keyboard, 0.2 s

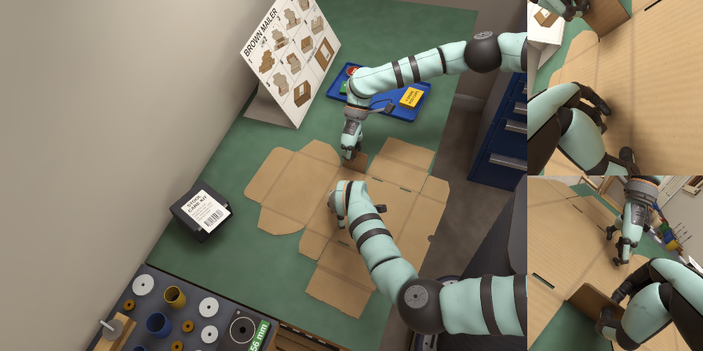R 119 950 721, 6 99 -14, -57 -8 -82, 0, tips 17 27 92, 17 39 89, 6 38 52. L 60 990 563, -11 98 -18, 20 -16 -97, 30, tips 13 -11 91, 13 -70 91, 5 -37 62. Base. Camera 996, -11 81 58, 99 13 0

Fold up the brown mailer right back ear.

R> a3 r3 w1 L> x2 index 1 1 0
